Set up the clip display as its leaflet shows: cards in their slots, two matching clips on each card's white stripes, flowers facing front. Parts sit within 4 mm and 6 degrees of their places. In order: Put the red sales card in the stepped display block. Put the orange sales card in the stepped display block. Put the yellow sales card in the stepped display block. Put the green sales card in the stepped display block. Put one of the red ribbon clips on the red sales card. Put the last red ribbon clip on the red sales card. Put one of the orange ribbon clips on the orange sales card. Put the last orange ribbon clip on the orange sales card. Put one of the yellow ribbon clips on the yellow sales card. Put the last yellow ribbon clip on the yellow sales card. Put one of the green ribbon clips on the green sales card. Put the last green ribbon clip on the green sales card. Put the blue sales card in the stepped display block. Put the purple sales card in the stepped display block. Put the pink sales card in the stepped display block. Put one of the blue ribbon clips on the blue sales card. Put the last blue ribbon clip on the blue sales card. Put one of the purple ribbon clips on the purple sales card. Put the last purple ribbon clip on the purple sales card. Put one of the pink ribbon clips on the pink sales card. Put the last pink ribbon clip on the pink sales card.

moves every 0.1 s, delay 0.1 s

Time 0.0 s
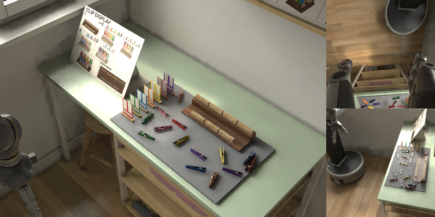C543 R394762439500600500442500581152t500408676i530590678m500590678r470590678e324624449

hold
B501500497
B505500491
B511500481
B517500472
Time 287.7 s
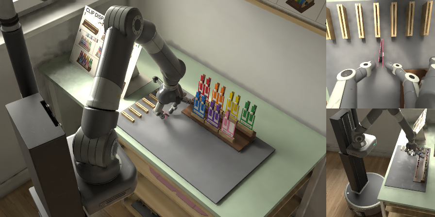C543 R502825591492599512578499562023t500476676i530625657m500522678r470625657e467677540

hold
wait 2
Rt500501500m500499500
R499500500501500500500t500504500m500495500
hold
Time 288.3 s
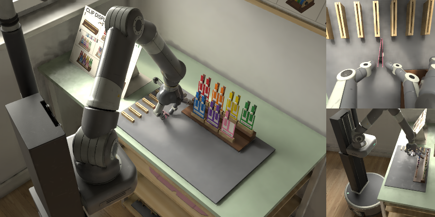C543 R502826591492599512578499562023t500476676i530625657m500522678r470625657e468677540

Rt500504500m500495500
Rt500504500m500495500
Rt500504500m500495500
Rt500504500m500495500
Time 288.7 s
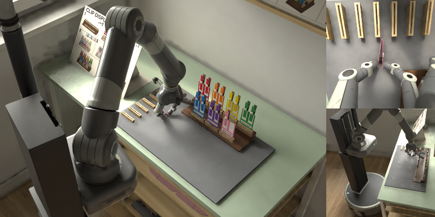C543 R502826591492599512578498562014t500480676i530625657m500516678r470625657e468677540

Rt500503499i500499501m500494498
R501499500t500510496i500494505m500483492r500497503
R501495500t500518492i500493506m500473485r500493506
R500487500t500520491i500492506m500471484r500491508
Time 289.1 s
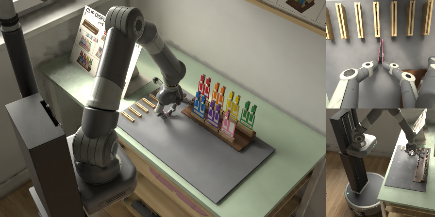C543 R502825591492599512578498562007t500482675i530622659m500512677r470623658e468677540

R500479499500501500500t500517492i500492506m500478489r500492506
R501467499500502500500t500511496i500492506m500486494r500492506
R503457498500504501500t500507498i500492505m500491497r500493505
R504449497501506502500t500508497i500492505m500489496r500497502
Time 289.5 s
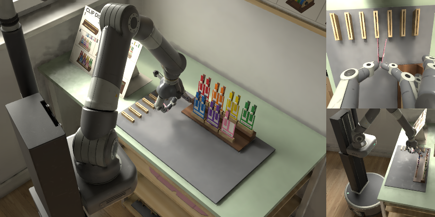C543 R503814591493599513580498561003t500484675i530612667m500510676r470609669e465672535

R506446496501507503500t500511496i500492505m500486494
R508447495502510504500t500513495i500492505m500482492
R510450495503513505500t500515494i500492505m500479490
R514460492504519508500t500516493i500493504m500476488
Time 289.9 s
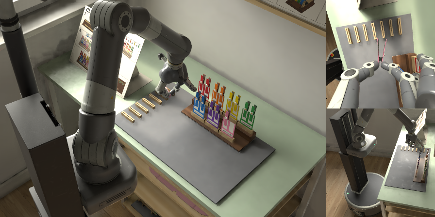C543 R505791589490598518587500549003t500484675i530602673m500511677r470605672e461661522

R519471489504524511500t500518491m500474486
R523481487504527514500e509497490
R524487487505529516500t500519491m500473486e511500494
R523491486505529517500
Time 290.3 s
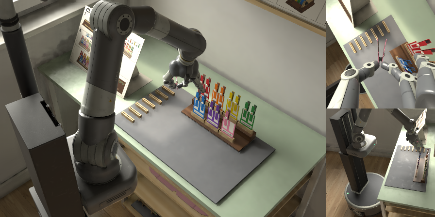C543 R514779584482594529598514514002t500485675i530597676m500510677r470605672e462657513

R524491486504529518500
R524491486503528519500
R523492486502527520500
R523492486502526521500
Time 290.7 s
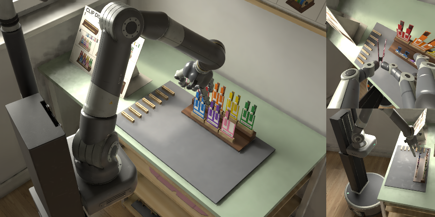C543 R524774579473586544587541474002t500485675i530597676m500510677r470605672e469658512

R523492486501525522500
R524493486500525523500
R523495486500524524500
R523497486500522524500
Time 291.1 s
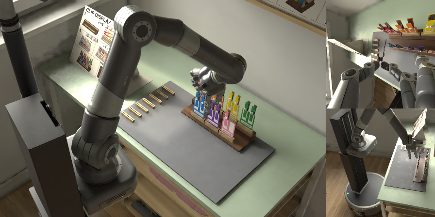C543 R534771573466575557552566446002t500485675i530597676m500510677r470605672e478662513

R523498486499521525500
R523499487499521527500
R523501487498520528500
R523501487498518528500
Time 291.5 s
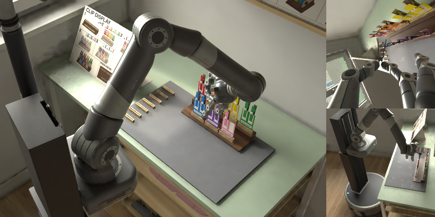C543 R544770567459561568503576435002t500485675i530597676m500510677r470605672e490669514

R523500487497517529500e532524501
R523500486497516530500e532526500
R522501486497514530500
R522501487496513530500
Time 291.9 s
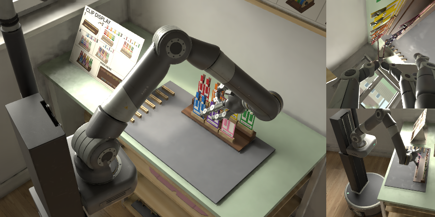C543 R554769561454545577454562437002t500485675i530597676m500510677r470605672e504679515

R522501487496512531500
R522502487496510532500
R523503487496509532500
R521508488495507530500e528529481
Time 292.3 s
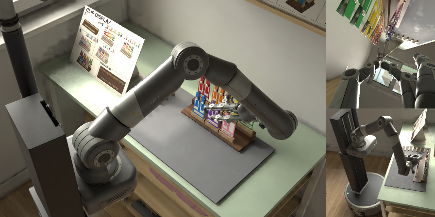C543 R564769555451527583421527444002t500485675i530597676m500510677r470605672e517691510

R518515490496505527500e527529475
R512524493498503518500e523527478
R507529496499502510500
R502523499
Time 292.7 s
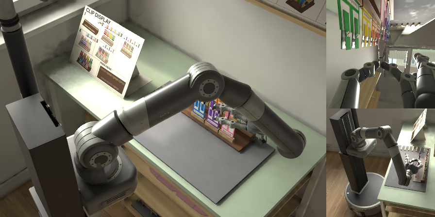C543 R571777551449514585414495449002t500485675i530597676m500510677r470605672e529703501

R500514500t500516493i500499500m500476489
R499507499t500514494m500479491
Rt500509496i500498501m500488495r500502499
Rt500508497i500497501m500490496
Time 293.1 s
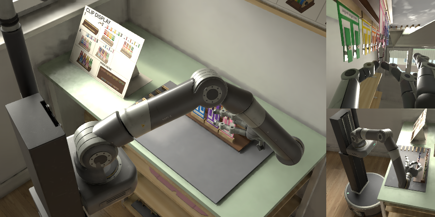C543 R571783551449513585414494450003t500485675i530596676m500511677r470605672e532709500

R500500501i500498501m500489496
Ri500499500r500502499
R500500500
hold
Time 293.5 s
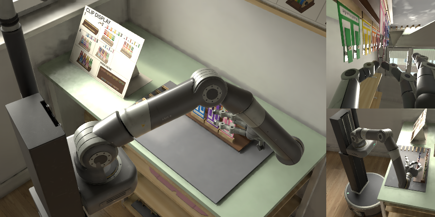C543 R571783551450513585414494450004t500484675i530593677m500511678r470607671e532709501

R500504500
R500510500
R500517500
R500521500
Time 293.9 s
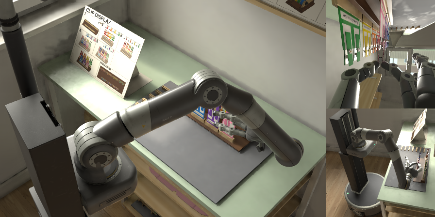C543 R571786551449513585414494450004t500484675i530594677m500511678r470606671e532711501

R500520501
R500517500
R500511500501501499500
R500507500
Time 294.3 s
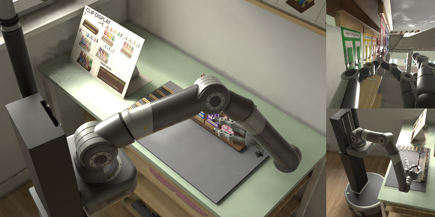C543 R571794551449513585414494450004t500484675i530594677m500511678r470606671e534717501

R500503500500500500500
hold
hold
R499500500
Rt500506498m500491497r500501499
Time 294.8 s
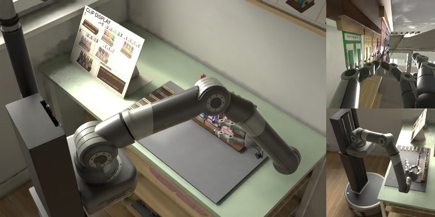C543 R571795551450513586414495450004t500484675i530594677m500511678r470606671e535718501

Rt500502499m500497499
R500500500499500500500t500499500m500501500r500501500
Rt500498500m500501500
R500500500500500500500t500498500m500501499
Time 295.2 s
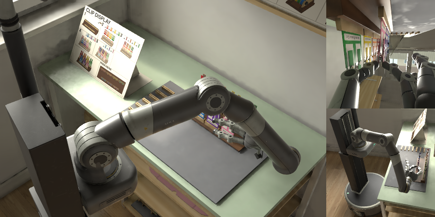C543 R571795551450513585414494450009t500483675i530594677m500514679r470604673e535718501

Rt500497499m500502499
Rt500488500i500515492m500513499r500510493
Rt500480500i500520489m500521500r500514490
Rt500474501i500522487m500526501r500513491
